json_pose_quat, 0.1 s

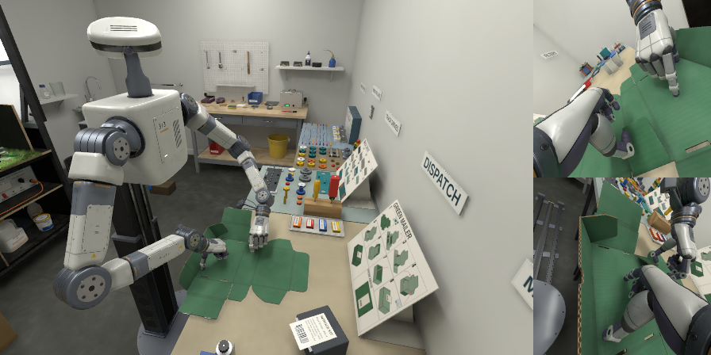R 261 -44 13, 1 1 -100, 58 81 1, 73, tips 16 -14 121, 16 103 124, 6 44 75, -10 40 66, -22 39 60. L 410 19 39, 0 -29 -96, 1 96 -29, 29, tips 16 -17 107, 16 -77 108, 6 -44 74, -10 -40 66, -21 -39 60. Base. Camera 592 -765 812, -15 87 -47, 98 17 1
{"right": {"position": [0.261, -0.044, 0.013], "rotation": [0.003, 0.306, 0.952, 0.007], "gripper": 0.073, "thumb": [0.016, -0.014, 0.121], "index": [0.016, 0.103, 0.124], "middle": [0.006, 0.044, 0.075], "ring": [-0.010, 0.040, 0.066], "little": [-0.022, 0.039, 0.060]}, "left": {"position": [0.410, 0.019, 0.039], "rotation": [0.000, 0.003, 0.989, -0.147], "gripper": 0.029, "thumb": [0.016, -0.017, 0.107], "index": [0.016, -0.077, 0.108], "middle": [0.006, -0.044, 0.074], "ring": [-0.010, -0.040, 0.066], "little": [-0.021, -0.039, 0.060]}, "base": [0.000, 0.000, 0.000]}

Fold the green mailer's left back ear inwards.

{"right": {"position": [0.258, -0.049, 0.001], "rotation": [0.001, 0.306, 0.952, -0.002], "gripper": 0.057, "thumb": [0.018, -0.008, 0.124], "index": [0.016, 0.092, 0.127]}, "left": {"position": [0.409, 0.041, 0.073], "rotation": [0.003, -0.019, 0.992, -0.129], "thumb": [0.016, -0.017, 0.106], "index": [0.016, -0.078, 0.108], "middle": [0.006, -0.044, 0.075], "little": [-0.021, -0.039, 0.059]}}
